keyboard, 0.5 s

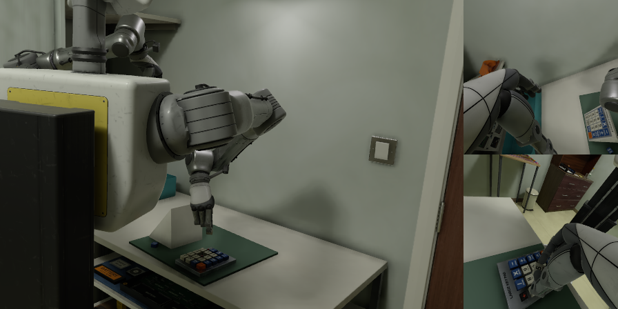R -35 511 1280, 20 98 0, -3 1 -100, 4, tips 17 36 123, 19 66 124, 7 48 70, -11 45 63. L -253 128 1415, 0 100 0, -32 0 -95, 104, tips 9 10 133, 25 -112 135, 6 -113 135, -11 -113 131. Base. Camera 621, 1 20 98, 100 -7 0

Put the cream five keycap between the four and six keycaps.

R> a16 f43 s19 q36 x4
